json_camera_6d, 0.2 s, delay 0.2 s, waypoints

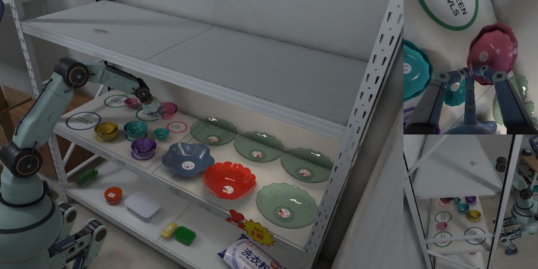R -227 -102 1800, 25 45 86, 97 -12 -22, 2, tips 0 -9 146, 11 7 147, -6 1 145. Base. Camera 1070, 4 -82 -58
{"arm": {"position": [-0.227, -0.102, 1.800], "rotation": [-0.005, -0.885, 0.465, 0.969, -0.119, -0.217], "gripper": 0.002, "thumb": [0.000, -0.009, 0.146], "index": [0.011, 0.007, 0.147], "middle": [-0.006, 0.001, 0.145]}, "base": [0.000, 0.000, 0.000]}

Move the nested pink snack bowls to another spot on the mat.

{"arm": {"position": [-0.205, -0.101, 1.799], "rotation": [0.005, -0.888, 0.459, 0.966, -0.114, -0.231], "gripper": 0.002, "thumb": [0.000, 0.005, 0.138], "index": [-0.009, -0.006, 0.133], "middle": [0.011, -0.006, 0.134]}, "base": [0.000, 0.000, 0.000]}
